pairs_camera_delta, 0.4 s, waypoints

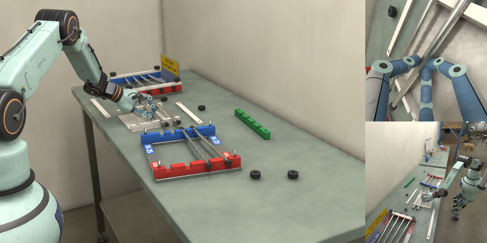R -123 -31 1727, 75 42 51, -53 85 7, 5, tips 0 -18 146, 5 4 146, -6 4 145. Base. Camera 623, -4 -93 -37

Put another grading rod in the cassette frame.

position x=-1 y=+1 z=+0 grip=-2 thumb thumb_x=+0 thumb_y=+16 thumb_z=-8 index index_x=-17 index_y=-12 index_z=-14 middle middle_x=+18 middle_y=-11 middle_z=-13 | base forward=+1 left=+0 turn_left=+0.0
